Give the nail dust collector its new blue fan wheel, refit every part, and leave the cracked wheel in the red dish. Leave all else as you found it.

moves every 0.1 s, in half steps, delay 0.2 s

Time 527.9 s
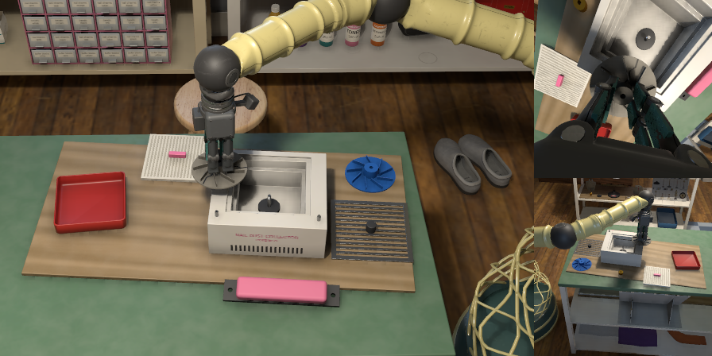C546 R484798551500600500520500402028e571751633

R503500510500502500500 B501500506
R503498514 B501500507
R501498518500502500500 B501500509
R502500520500504500500 B501500510
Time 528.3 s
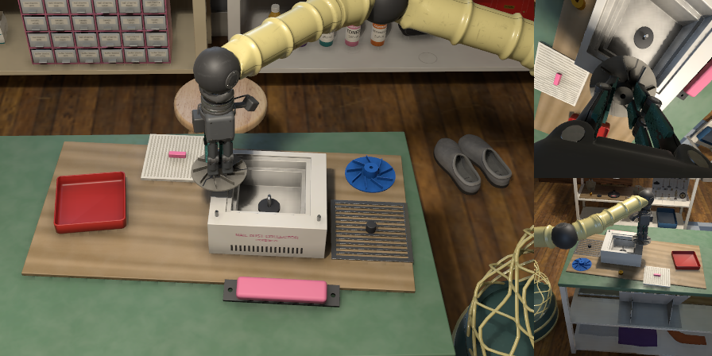C546 R484798550500600500520500402028e570750633

R503498525500504500500 B501500511
R505498530500504500500 B502500513
R503500534500504500500 B502500514
R502500538500504500500 B502500515
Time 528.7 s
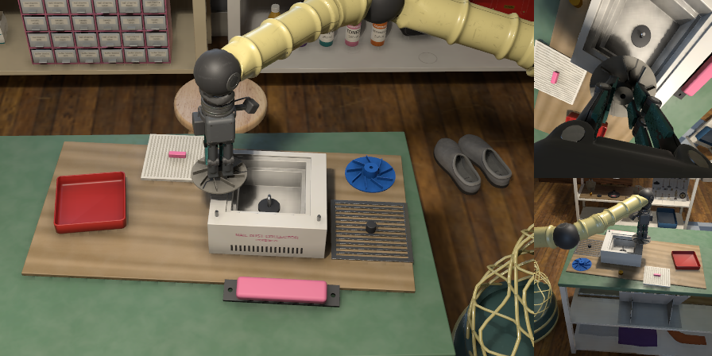C546 R484797547500600500521500402028e567750633

R504498543500506500500 B502500516
R503498545501506498500 B503500517
R504500549501506498500 B503500518
R503502551500506500500 B503500518
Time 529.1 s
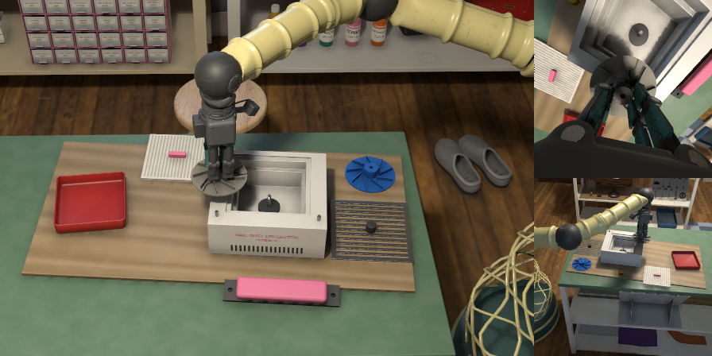C546 R484797545500600500522500402028e564750634

R505498556500506500500 B503500519
R504498558500508500500 B503500520
R504500558500508500500 B503500521
R504500560501508498500 B503500522
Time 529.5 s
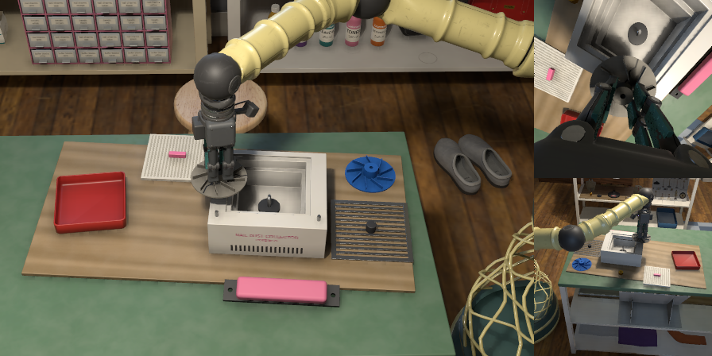C546 R484798545500600500523500403028e560750637

R505498562501508498500 B503500523
R503498566500508500500 B503500523
R504498569500508500500 B503500523
R505498571500510500500e515510563 B503500524
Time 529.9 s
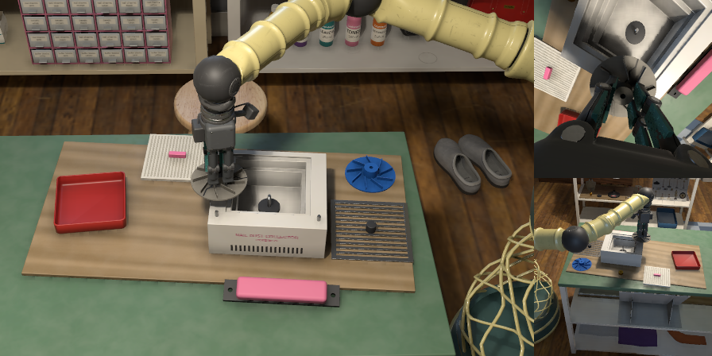C546 R484798543500600500523500403028e556750639

R504500571500510500500 B504500524
R503500572501510498500 B504500524
R504498575501510498500 B503500524
R506498574500508500500 B503500524
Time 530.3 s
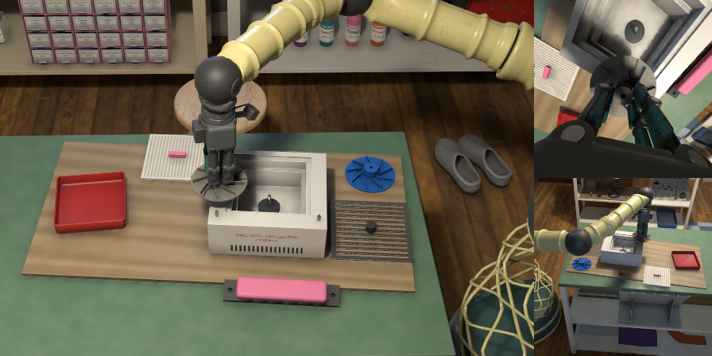C546 R484798543500600500523500403028e552751641

R504498575500510500500 B504500525
R502500574501510498500 B504500525
R503500572501510498500 B503500524
R506498576500510500500 B503500523
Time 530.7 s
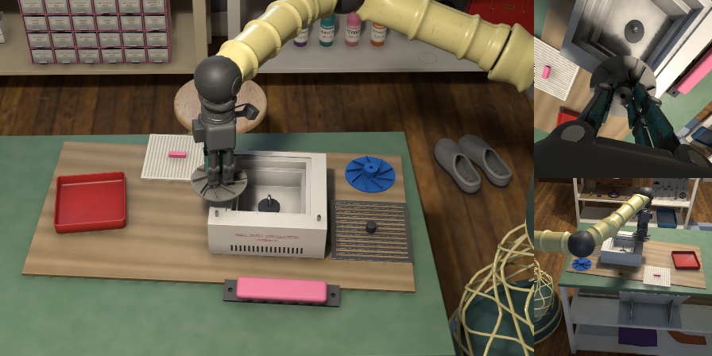C546 R484798542500600500523500403028e548752643

R506498576500508500500 B504500523
R503500572500508500500 B504500523
R502500568501510498500e520512556 B503500522
R506498569501510498500 B503500522
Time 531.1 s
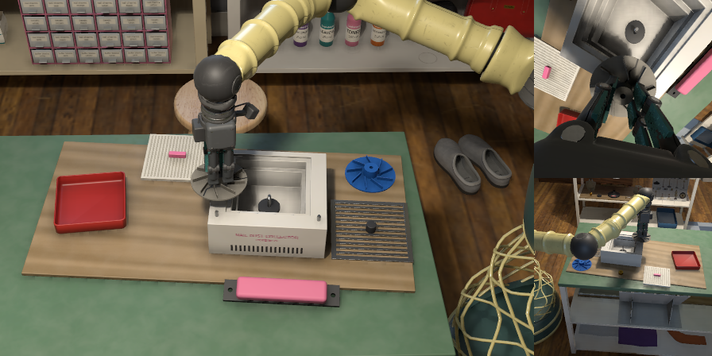C546 R484798543500600499524499403028e545752646

R504498569502508501500 B503500522
R501498565502508501500 B503500521
R504498564501510498500 B503500520
R504500564501508498500 B503500519
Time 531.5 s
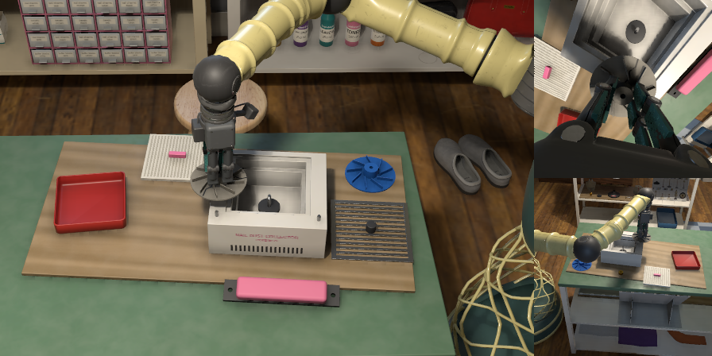C546 R484798543500600500523500403028e542754647

R505500562500508500500 B502500518
R504498558500508500500 B502500517
R504496554500506500500 B503500516
R503500551500506500500 B502500515
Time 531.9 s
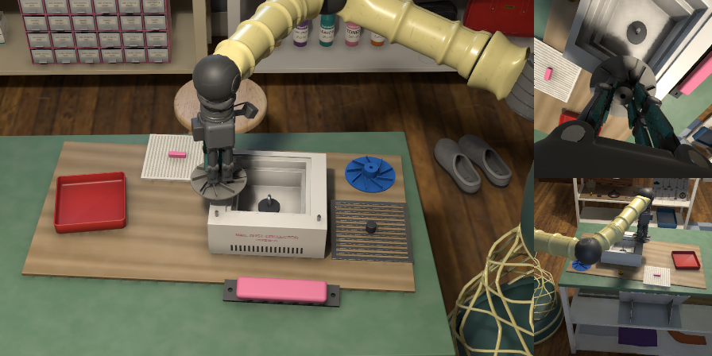C546 R484798545500600500523500403028e541756649

R502500548500508500500e517512537 B502500514
R503498546500506500500e516512535 B502500512
R502498542501506498500e515510532 B502500511
R504498538 B502500510
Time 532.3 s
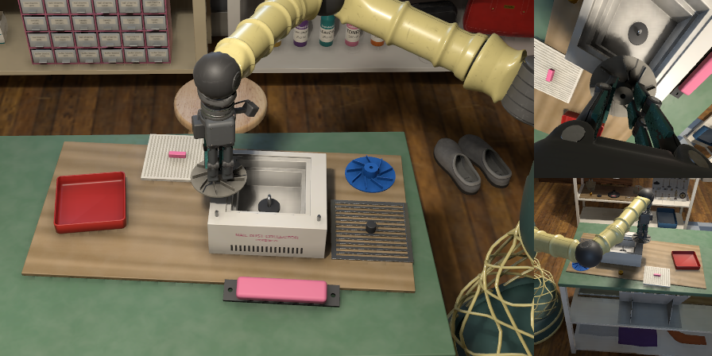C546 R484798547500600500522499402028e540758651

R502500533502504501500 B501500509
R503500529502504501500 B501500508
R502498527500504500500 B501500507
R501498524 B501500505
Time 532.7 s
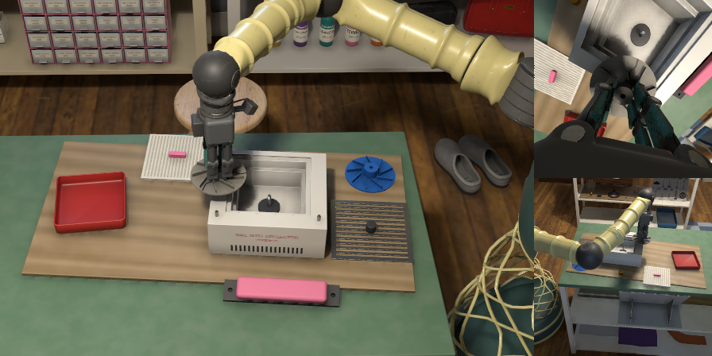C546 R484798548500600500521500402028e540760652

R501498520500502500500 B500500503
R500498515 B500500502
R502498512500502500500
R501498507
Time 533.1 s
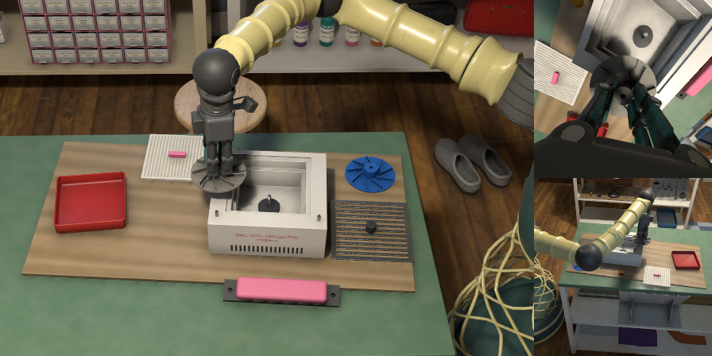C546 R484798550500600500521500402028e540761654

R502498505500502500500
R503498503
R502498501
hold
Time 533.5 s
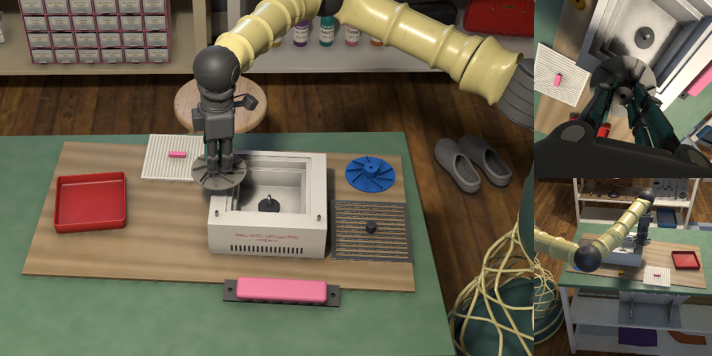C546 R484798551500600500519500402028e541761655

hold
R489498500
R474498500500502500500
R450498501500504500500
R428500501502506501500
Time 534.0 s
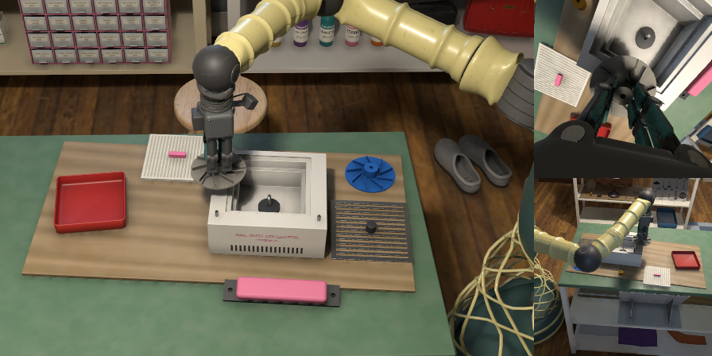C546 R481798552501600500519500402028e540760654

R412500503502510501500
R403502504499512502500
R401506505499512502500
R402510503501512503500
